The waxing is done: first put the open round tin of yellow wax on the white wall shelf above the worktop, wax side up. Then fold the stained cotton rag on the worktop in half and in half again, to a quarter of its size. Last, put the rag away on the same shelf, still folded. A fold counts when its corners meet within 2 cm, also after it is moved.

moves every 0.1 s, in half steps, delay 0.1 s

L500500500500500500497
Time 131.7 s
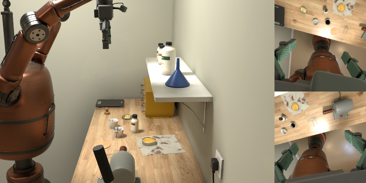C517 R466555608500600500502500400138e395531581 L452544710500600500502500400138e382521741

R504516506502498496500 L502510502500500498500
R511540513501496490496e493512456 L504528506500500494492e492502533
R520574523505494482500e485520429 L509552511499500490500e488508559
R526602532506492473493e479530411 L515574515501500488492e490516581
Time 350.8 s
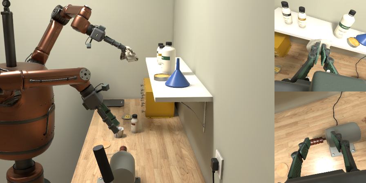C517 R475636572557582501502500400069e366574522 L482566691587549502502500400006e381528765

L593492509e543514481
L597502505
L596506503
L594508503
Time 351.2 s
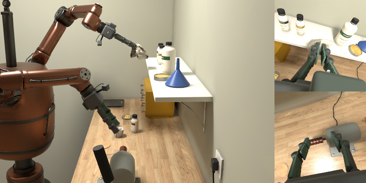C517 R475636572557582501502500400069e366574522 L496565692587549502502500400006e386530762

L594510503
L594510503
L596510503
L596508501e553528464
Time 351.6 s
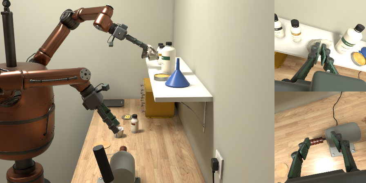C517 R475636572557582501502500400069e366574522 L513567693587549502502500400006e398535756

L594508503e553530462
L594508501e553534462
L590510503e553538464
L580508502
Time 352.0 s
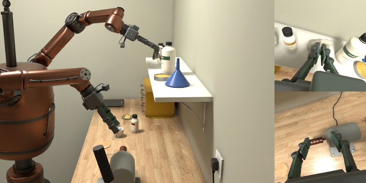C517 R475636572557582501502500400069e366574522 L529569693587549502502500400006e407541750

L564506503
L540502501
hold
hold
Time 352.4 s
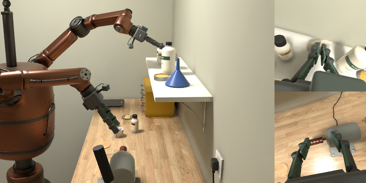C517 R475636572557582501502500400069e366574522 L537570693587549502502500400006e412545746

hold
hold
hold
hold
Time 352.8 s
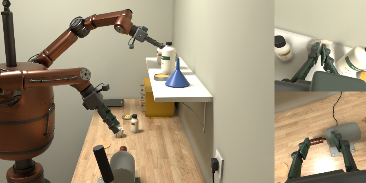C517 R475636572557582501502500400069e366574522 L538570693587548502502500400006e412545746

hold
hold
hold
L498516500
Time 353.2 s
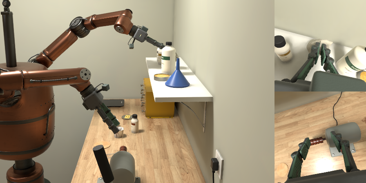C517 R475636572557582501502500400069e366574522 L538570693587548502502500400006e412545746

L494532498
L492546497
L490548495
L485542487
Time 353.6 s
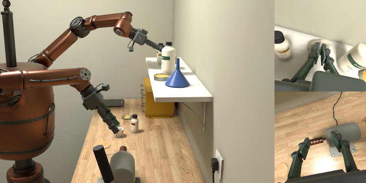C517 R475636572557582501502500400069e366574522 L537575693588548502502500400006e412545747

L481536481
L476530476
L476526476
L476526476
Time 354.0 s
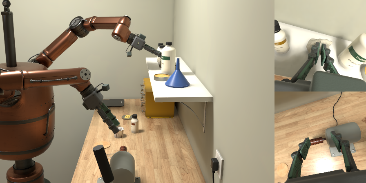C517 R475636572557582501502500400069e366574522 L533581689588548502502500400006e411544747

L476526476
L476526476
L476524478
L483516483
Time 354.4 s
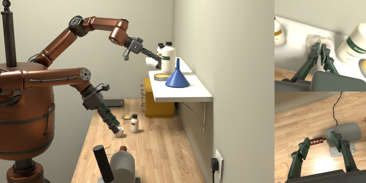C517 R475636572557582501502500400069e366574522 L530585685588548502502500400006e411543745

hold
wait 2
L500500500
L498502500
L492504495500500506500
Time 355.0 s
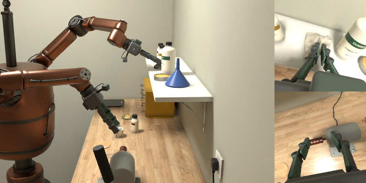C517 R475636572557582501502500400069e366574522 L529587684587548502502500400006e411543745

L485510491499500510500
L486514495499500514500
L488518505499500514500
L493518513499502514500
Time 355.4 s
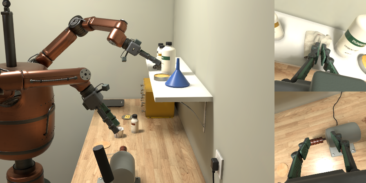C517 R475636572557582501502500400069e366574522 L527588683585553502502500400006e411544745

L495518516499502512500e503506510
L499512514e502504506
L499506508500500506500
hold
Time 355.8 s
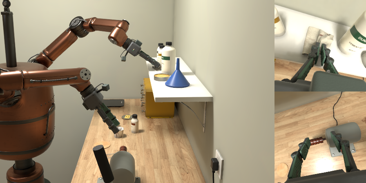C517 R475636572557582501502500400069e366575522 L526591685581558501501500400006e412545746

hold
hold
L500506504500500504500
L501510508501500510500
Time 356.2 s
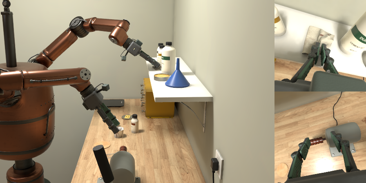C517 R475636572557582501502500400069e366575522 L526591685580559501502500400006e412545746

L503514510499500516500
L503514510499500518500
L500512506
L498512504501500508504
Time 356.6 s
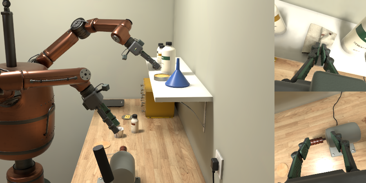C517 R475636572557582501502500400069e366575522 L527593687575566501502500400006e414547746

L498508498500500502500
L498506496500500500508
L499506492
L499506490500500502512
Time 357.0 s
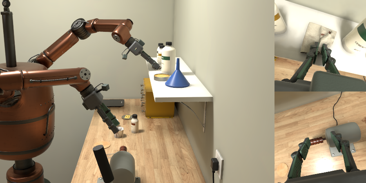C517 R475636572557582501502500400069e366575522 L526593686575566501502500400017e414548746

L499506488
L499504486
hold
hold
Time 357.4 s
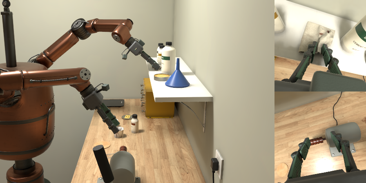C517 R475636572557582501502500400069e366575522 L526593685574567501502500400024e415548744

hold
hold
L500504496500500500508
L499504492500500500516
L499504488
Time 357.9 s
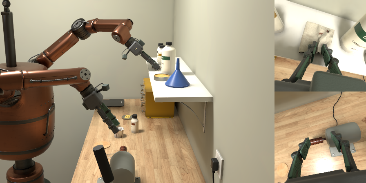C517 R475636572557582501502500400069e366575522 L526593684574567501502500400029e415548744

L501506486500500500515
L501506488
L501506488500500500507
L501506490
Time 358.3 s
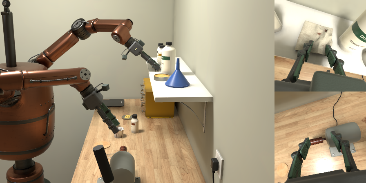C517 R475636572557582501502500400069e366575522 L526593682575567501502500400048e415548743

L501506490
hold
hold
hold
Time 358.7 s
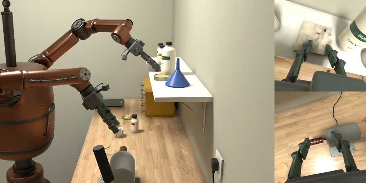C517 R475636572557582501502500400069e366575522 L526593681575566502502500400053e415548741

hold
L500506496500502502505
L502506494
L502502494
L500498496500500500500
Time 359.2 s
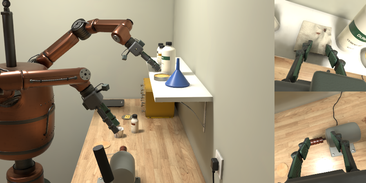C517 R475636572557582501502500400069e366575522 L527593680574567501501500400053e416548741

L500488498
L498476498500500500507
L498464502
L498456506500500502507
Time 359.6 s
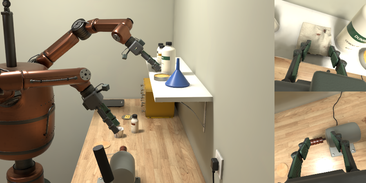C517 R475636572557582501502500400069e366575522 L527591680574567501501500400061e416548741

L503452512500500506500
L507450518499500508510
L511452519499500510500
L511456519499500510500
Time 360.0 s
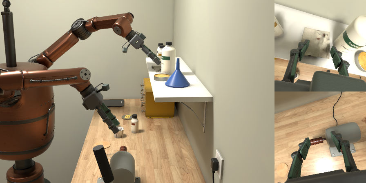C517 R475636572557582501502500400069e366575522 L527583682572570501501500400075e416548739

L507468514
hold
hold
hold
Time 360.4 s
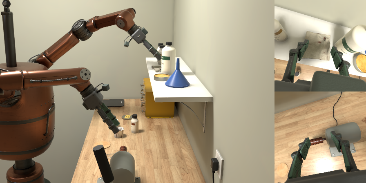C517 R475636572557582501502500400069e366575522 L528579684569572501501500400075e417548737

hold
L496506494503494486489
L491512487504490474478
L484516479505486462500e460454499
L482518477505486460471e459452485
